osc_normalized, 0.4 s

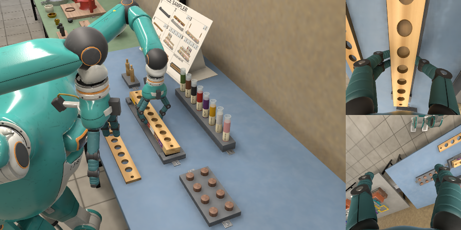R 328 -293 344, 0 0 -100, 0 100 0, 126, tips 0 -75 146, 12 74 147, -12 74 147. L 347 244 44, -10 -4 -99, 88 47 -10, 43, tips 0 30 145, 12 -31 146, -12 -31 146. Base. Camera 526 -860 856, -8 81 -58, 100 9 -1

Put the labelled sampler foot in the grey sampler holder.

[0.000, 0.000, 0.000, 0.000, 0.000, 0.000, -1.00, 0.000, 0.000, 0.000, 0.000, 0.000, 0.000, 0.000, 0.000, 0.000, 0.009, -0.010, -0.033, -0.022, -0.012, -0.003, 0.54, 0.000, 0.000, 0.000, 0.000, 0.000, 0.000, 0.000, 0.000, 0.000, 0.000, 0.000, 0.000]
